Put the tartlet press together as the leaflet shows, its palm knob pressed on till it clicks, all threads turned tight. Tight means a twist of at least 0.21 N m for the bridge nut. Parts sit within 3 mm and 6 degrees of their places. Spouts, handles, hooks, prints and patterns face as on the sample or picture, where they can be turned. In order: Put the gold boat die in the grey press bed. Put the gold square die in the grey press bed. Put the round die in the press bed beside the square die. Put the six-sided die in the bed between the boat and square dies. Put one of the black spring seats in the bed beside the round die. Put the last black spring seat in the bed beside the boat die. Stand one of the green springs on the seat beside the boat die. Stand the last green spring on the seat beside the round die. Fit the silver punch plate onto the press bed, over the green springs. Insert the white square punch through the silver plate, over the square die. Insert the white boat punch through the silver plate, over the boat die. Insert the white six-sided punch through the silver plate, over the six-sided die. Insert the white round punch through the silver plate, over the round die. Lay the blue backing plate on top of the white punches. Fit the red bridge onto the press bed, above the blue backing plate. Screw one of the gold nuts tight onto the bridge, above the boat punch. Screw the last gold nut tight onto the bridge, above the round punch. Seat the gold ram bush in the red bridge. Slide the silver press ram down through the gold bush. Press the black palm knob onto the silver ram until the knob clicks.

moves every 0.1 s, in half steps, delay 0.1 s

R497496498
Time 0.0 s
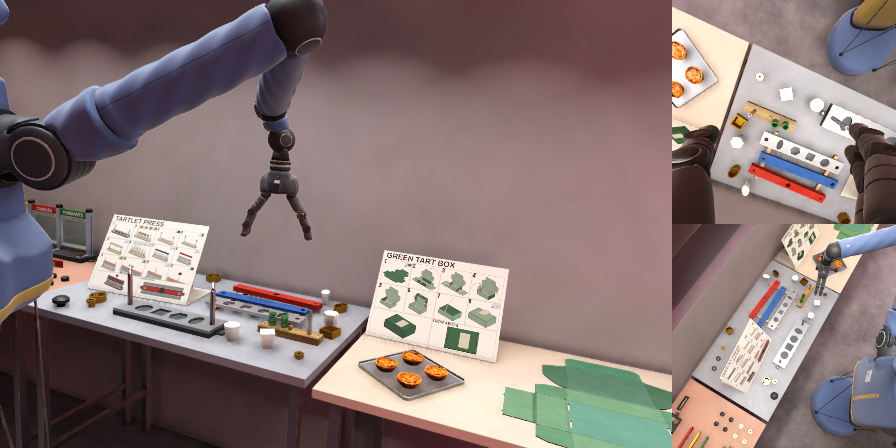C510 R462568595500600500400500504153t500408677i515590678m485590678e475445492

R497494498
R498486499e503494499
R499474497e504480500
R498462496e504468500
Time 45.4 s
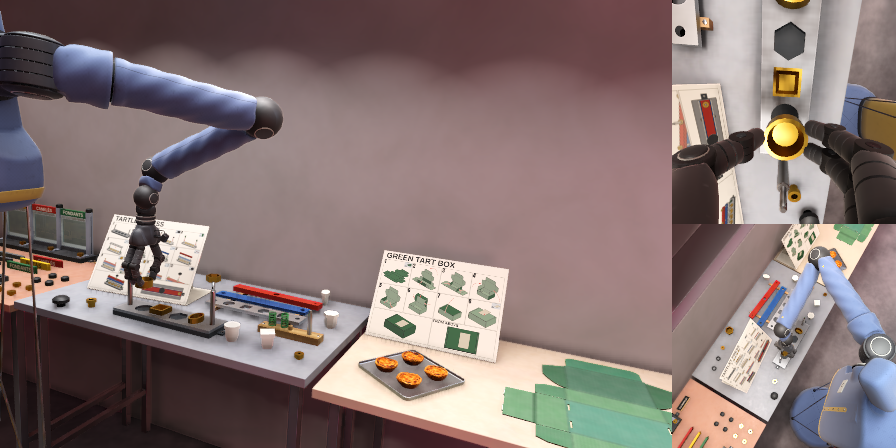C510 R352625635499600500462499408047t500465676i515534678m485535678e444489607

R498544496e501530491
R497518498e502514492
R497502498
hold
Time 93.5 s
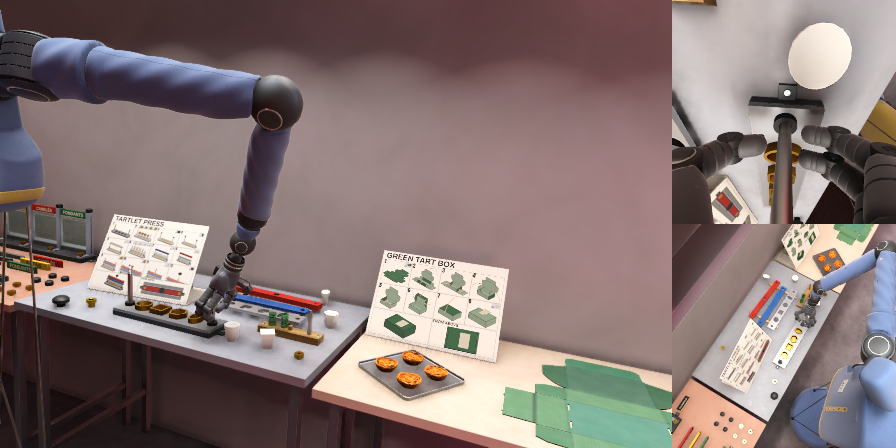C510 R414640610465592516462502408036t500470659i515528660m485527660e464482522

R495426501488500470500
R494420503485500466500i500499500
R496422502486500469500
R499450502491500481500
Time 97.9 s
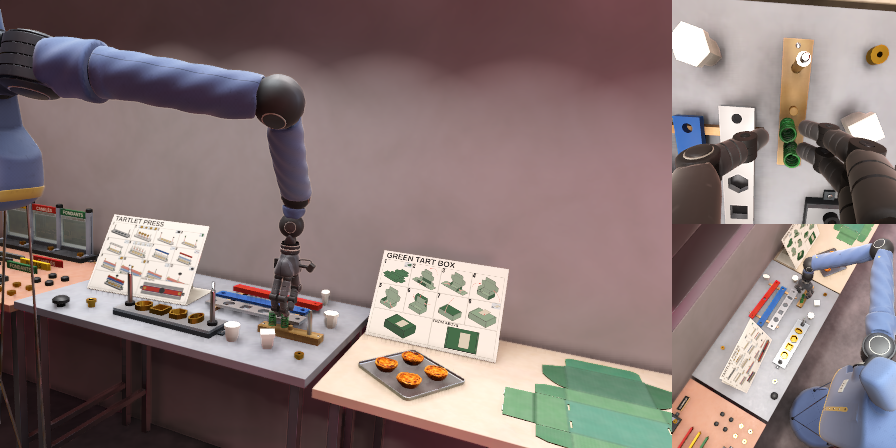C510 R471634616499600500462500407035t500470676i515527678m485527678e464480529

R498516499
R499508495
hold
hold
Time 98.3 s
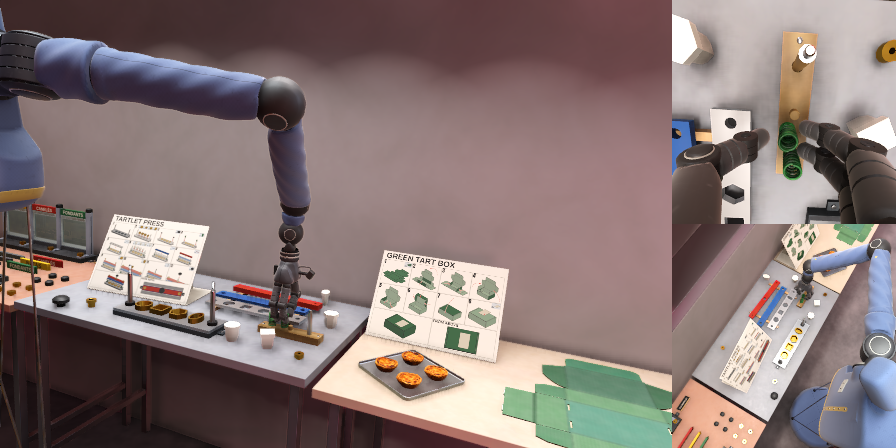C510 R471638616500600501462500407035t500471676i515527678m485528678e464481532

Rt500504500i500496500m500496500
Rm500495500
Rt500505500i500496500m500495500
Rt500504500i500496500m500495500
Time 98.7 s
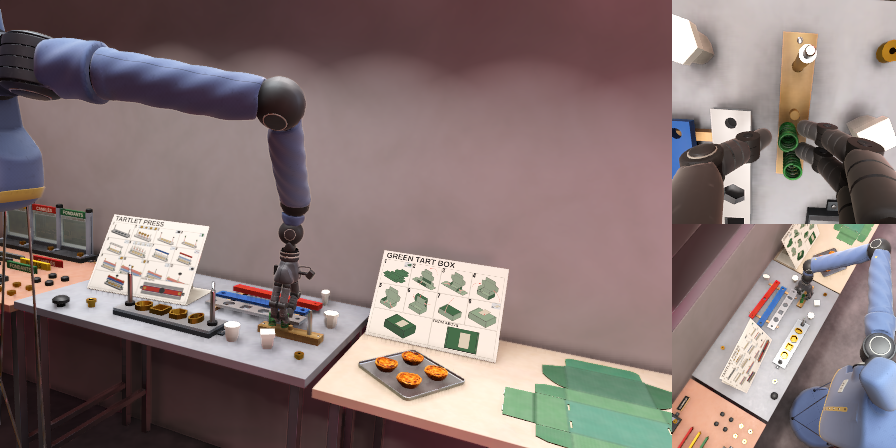C510 R471638616500600501462500407028t500474676i515524678m485524678e464481532

R497496498t500504500i500496500m500495500
Rt500504500i500496500m500495500
Rt500504500i500496500m500495500
Rt500504500i500496500m500495500
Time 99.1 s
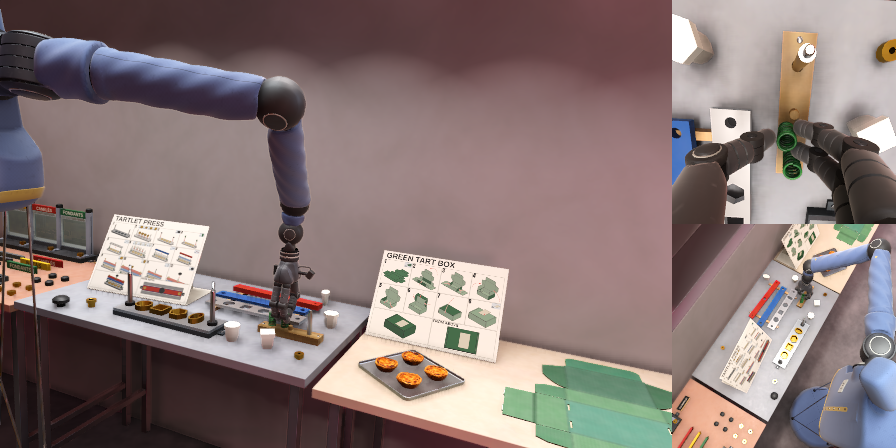C510 R471638616500600501462500407019t500479676i515520678m485519678e464481532

Rt500499500i500496500m500499500
Rt500501500i500500501m500499500
Rt500504498i500498499m500497498
Rt500509497i500496498m500494498
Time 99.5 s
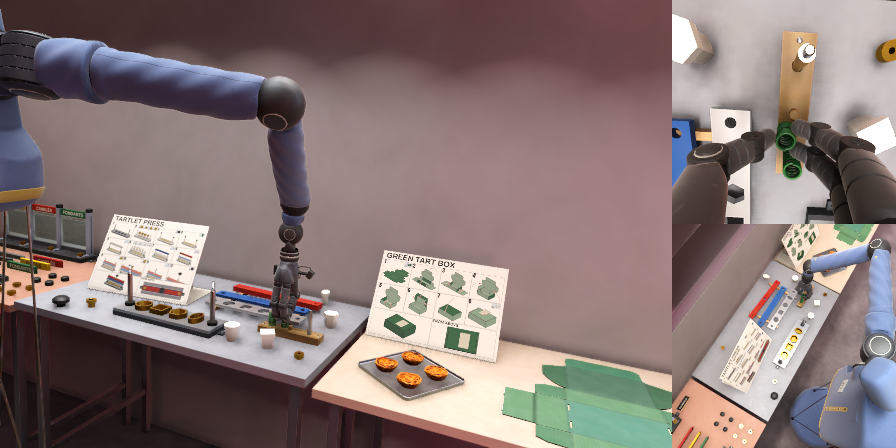C510 R471638616500600501462500407017t500479677i515518679m485518678e464481532

Rt500508497
hold
Rt500506498
hold
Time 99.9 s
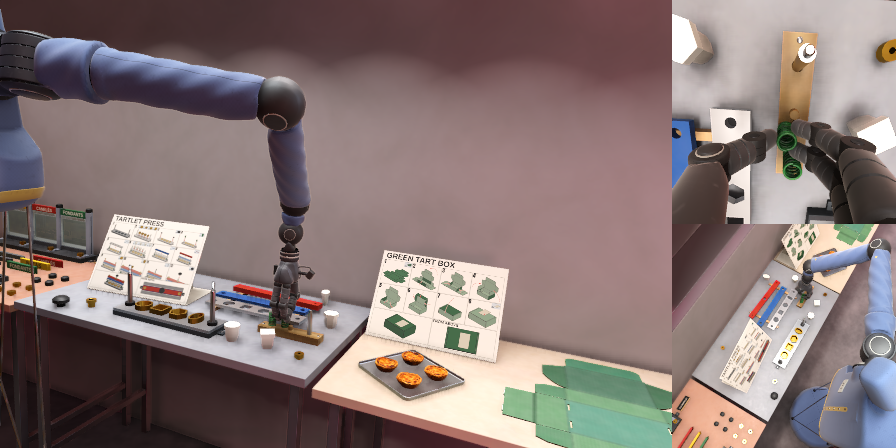C510 R471638616500600501462500407014t500481676i515518678m485517678e464481532

hold
R498478499
R496458500
R491442499
R480434498
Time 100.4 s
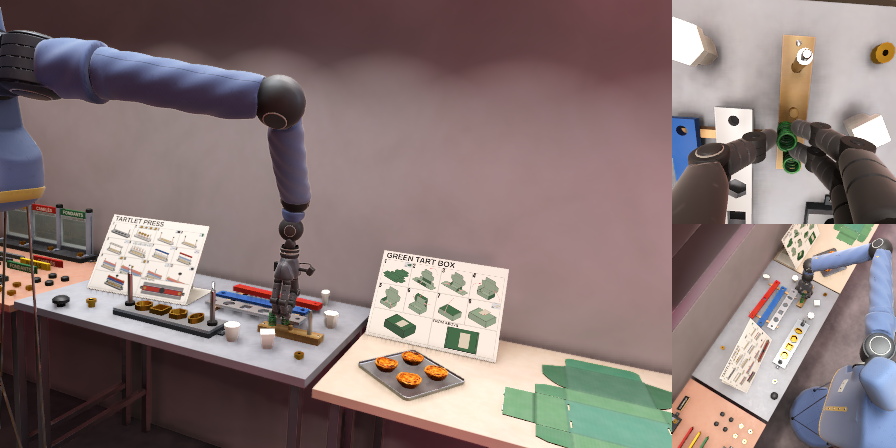C510 R471634616500600501462501407014t500481676i515518678m485517678e464480529

R453436493t500507498i500495498m500493498
R425440493i500494498
R415446492t500508497i500493498m500492497
R412446492t500509497
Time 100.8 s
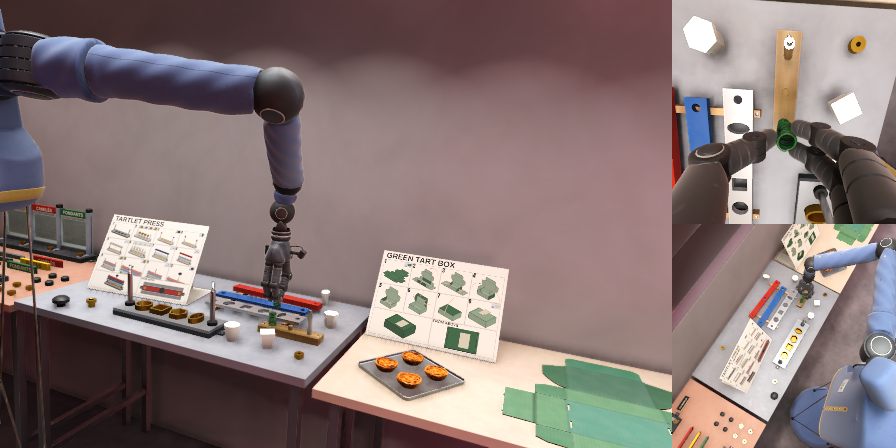C510 R464623615500600501462501407014t500481676i515518678m485517678e464477521

R413448491
R413448491
R411448490
R410448491
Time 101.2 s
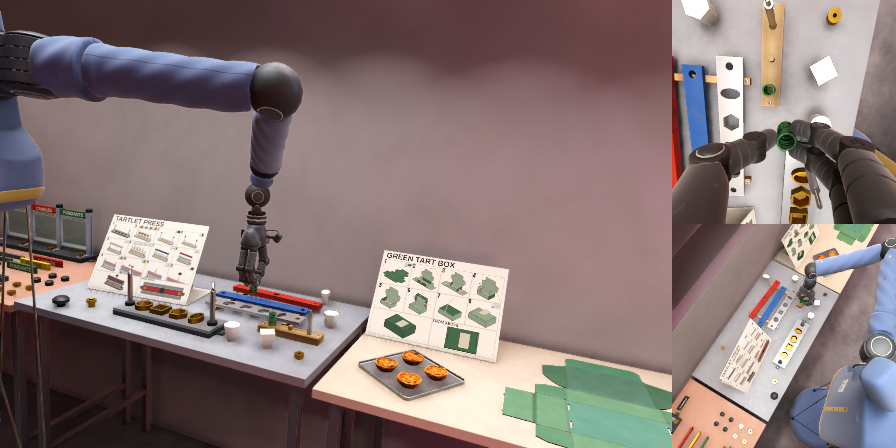C510 R445611613500600501462501407013t500481676i515517678m485516678e463476517

R410448491
R412450492
R419466492
R432486493
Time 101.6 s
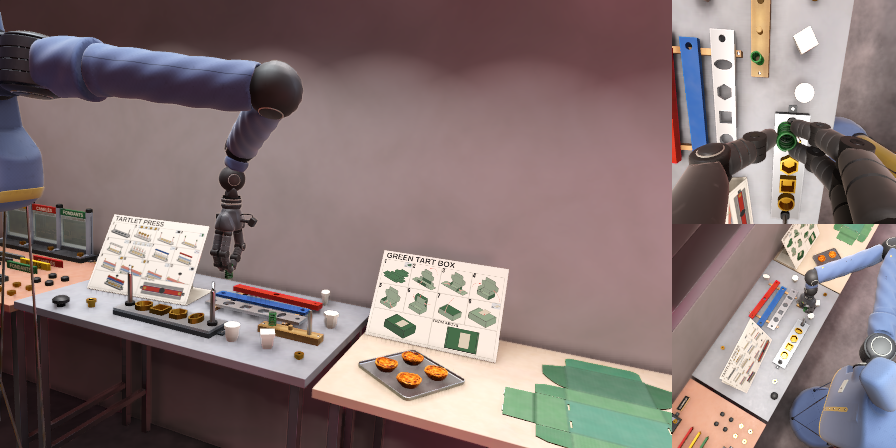C510 R424599611500600501462501407013t500481676i515517678m485516678e463475518

R461510496
R488524497
R497518498
hold
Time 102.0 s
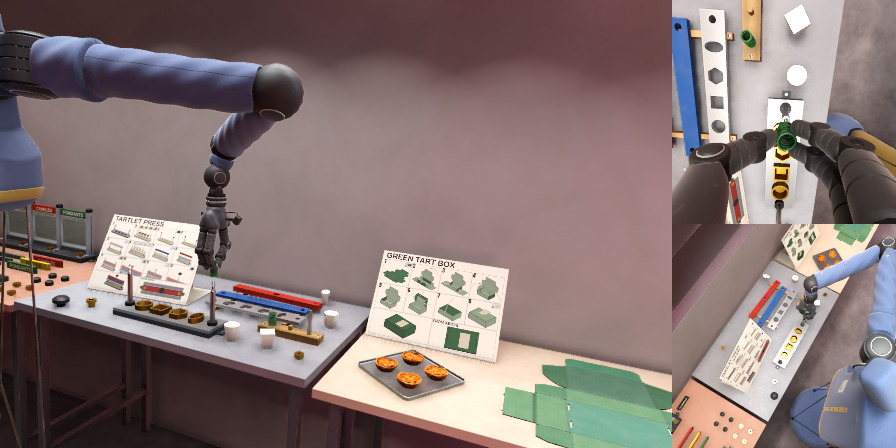C510 R415600610500600501462501407013t500481676i515517678m485516678e464476522

R497498498
hold
R497498498
R497506498498500496500
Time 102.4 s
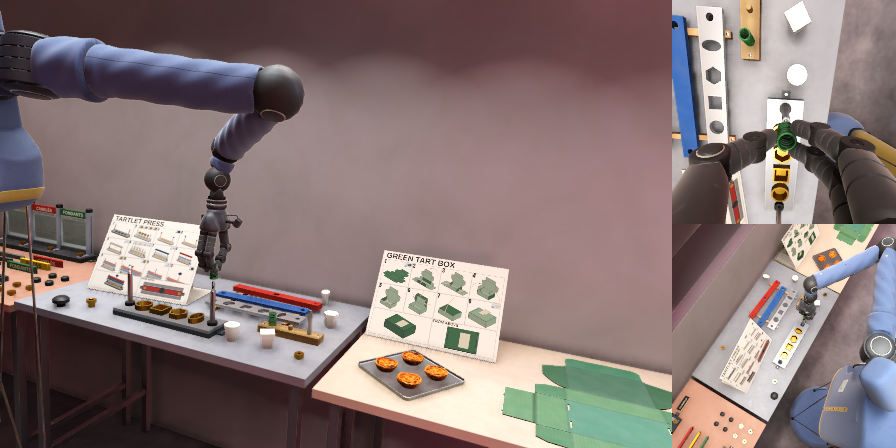C510 R415601610500600501462500407013t500481676i515517678m485516678e464477523

R494518499495500493500
R494526499e502500532
R496526500
R498524499
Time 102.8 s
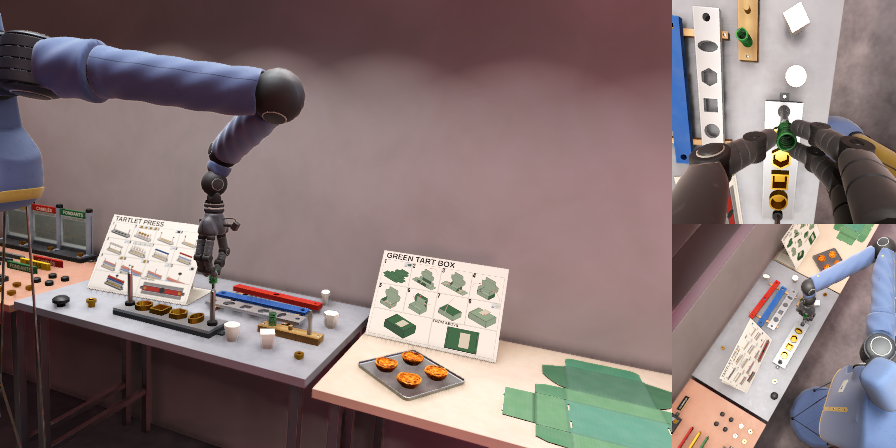C510 R414605610503600498462499407013t500481676i515517678m485516678e464477528

R498522496
R498514496
R497508498
R497506501
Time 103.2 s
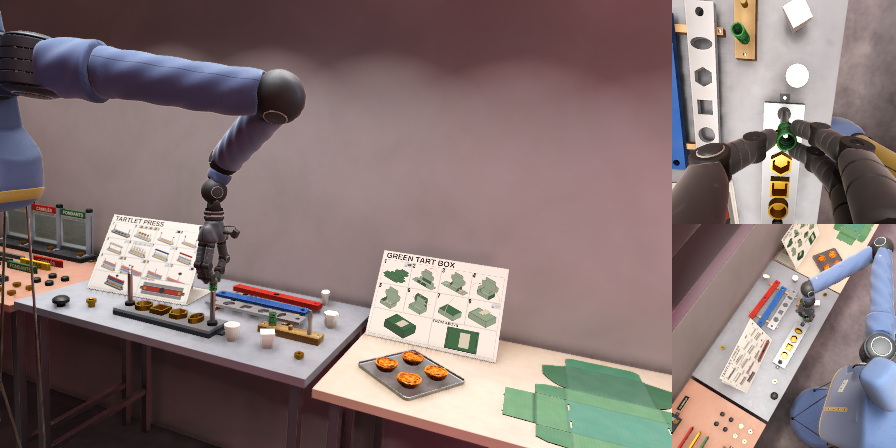C510 R414610610503600498462499407013t500481676i515517678m485516678e464478530

R497506501
R497504498
hold
hold
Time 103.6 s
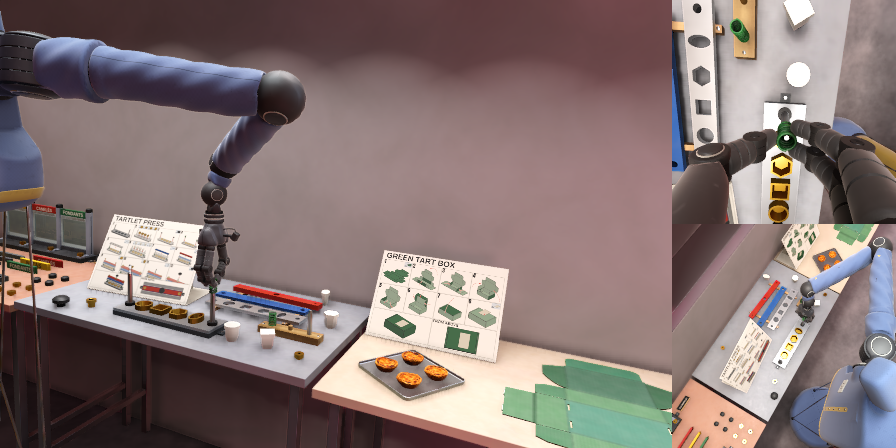C510 R414612610503600498462500407013t500481676i515517678m485516678e464478531

hold
hold
R498516499
R498536499
R498544499
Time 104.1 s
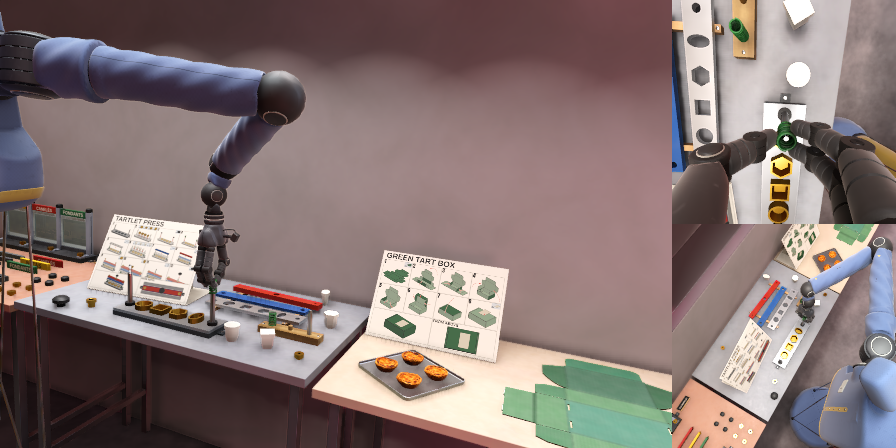C510 R414614610503600498462500407013t500481676i515517678m485516678e464479532

R497546498
R497548498
R497548498
R497544498
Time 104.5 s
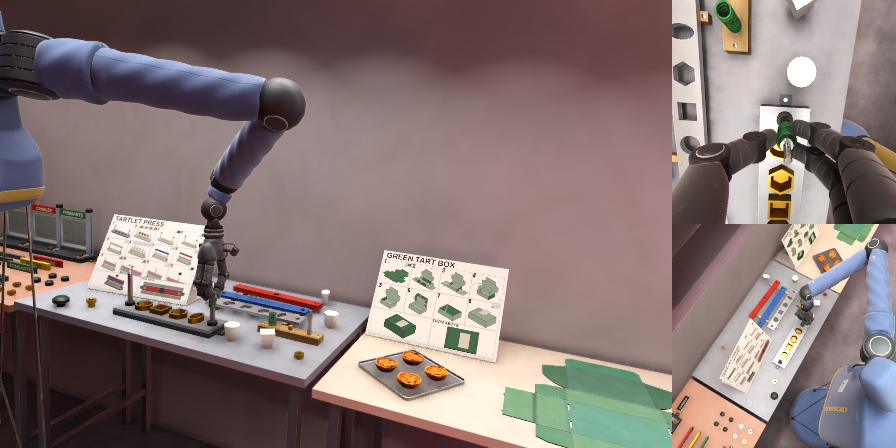C510 R415625610503600498462499407013t500481676i515517678m485516678e464482536

R497538498
R497528498e499506513
R497516498
R497506498
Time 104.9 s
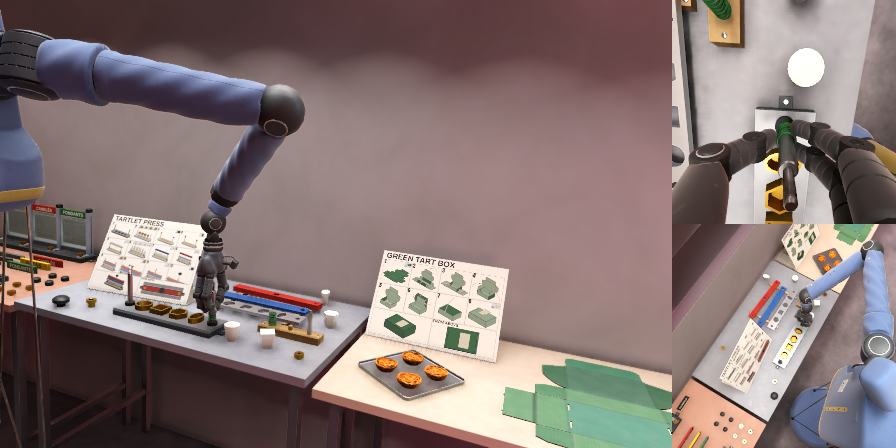C510 R415634610503600498462499407013t500481676i515517678m485516678e464485541

hold
hold
hold
Rt500507498i500495498m500495499
